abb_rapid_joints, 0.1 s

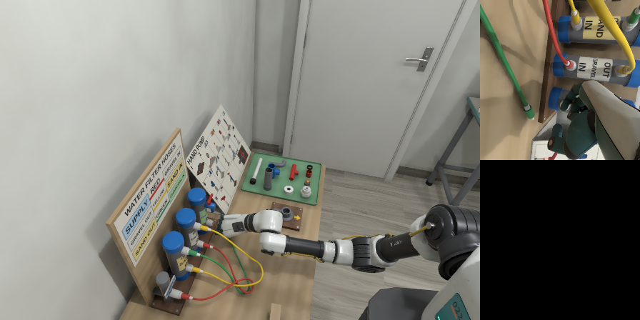R joints 11 20 89 -1 -42 -38, 557 -442 66, 37 -67 -64, 88 48 0, 14, tips 18 26 106, 18 68 108, 7 43 74, -10 40 66, -21 39 60. Torso joints 341. Base. Camera 437 224 1001, 8 -74 -67, -100 -10 -1
MoveAbsJ [11.1,20.4,88.9,-1.3,-41.8,-38.3], vmax, fine, tool0;
g_MoveTo 14.1;
Set_thumb [17.5,26.4,106.2];
Set_index [17.5,67.7,108.1];
Set_middle [6.6,43.3,74.3];
Set_ring [-9.9,40.5,66.2];
Set_little [-21.1,39.4,59.8];
Set_torso [341.2];
Set_base [0.0,0.0,0.0];

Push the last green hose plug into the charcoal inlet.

MoveAbsJ [11.2,20.0,87.7,-1.9,-40.9,-38.0], vmax, fine, tool0;
g_MoveTo 14.2;
Set_middle [6.6,43.3,74.4];
Set_ring [-10.0,40.2,65.5];
Set_little [-20.9,39.4,60.0];
